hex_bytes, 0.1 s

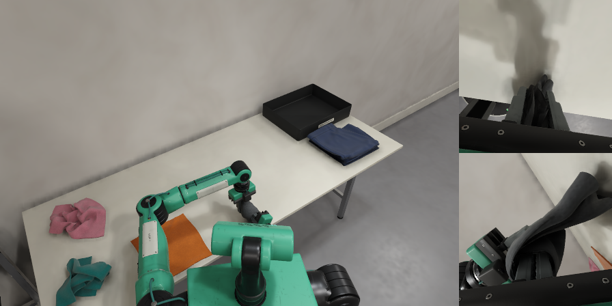R 43 1082 885, -54 1 84, -35 90 -24, 4. L 26 1102 912, 5 100 -7, 83 0 55, 28. Base. Camera 2039, -2 65 76, 100 3 0

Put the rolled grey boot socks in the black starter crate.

800800800800800800FFF7FD8078017FD8037E9C86800800800
